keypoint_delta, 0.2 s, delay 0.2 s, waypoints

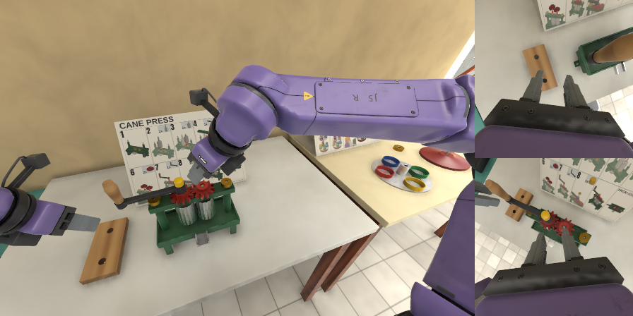R -77 263 299, -47 83 31, 56 0 83, 33. L -340 356 237, 9 89 45, 98 0 -19, 42. Base. Camera 539, 0 60 80, 100 0 0

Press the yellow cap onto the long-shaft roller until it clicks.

R574471469504502502505501501 L500500500500500499500500499 B500500501
